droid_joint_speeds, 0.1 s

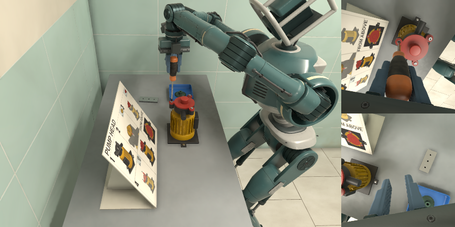R joints 107 78 -81 125 -84 87 29, 404 -288 278, 39 15 -91, 35 -94 -1, 24. L joints 123 -7 -97 63 -58 99 -21, 431 -85 335, 1 7 -100, -100 0 -1, 29. Torso joints 323. Base. Camera 644 824 808, -18 -78 -59, -98 20 3

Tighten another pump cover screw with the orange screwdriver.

[0.00, 0.00, 0.00, 0.00, 0.00, 0.00, 0.00, 0.78, -0.16, 0.17, 0.32, 0.29, -0.37, -0.03, -2.05, 1.00, 0.000, 0.000, 0.000, 0.00]
